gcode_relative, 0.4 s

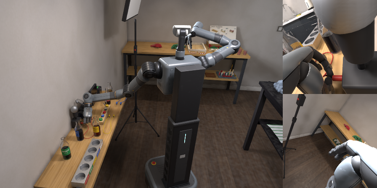R 505 -317 518, 0 0 -100, 100 0 0, 96, tips 17 -13 122, 29 106 123, 6 107 125, -18 107 121. L 195 716 36, -10 23 -97, 99 6 -9, 0, tips 15 -39 108, 24 -52 110, 6 -45 64, -14 -43 57. Base. Camera -1252 682 1084, 84 -26 -49, -29 -96 1

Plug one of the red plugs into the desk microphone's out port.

T2 G91 G1 X3.3 Y2.6 Z1.2 A0.0 B0.0 C0.0 S0.4
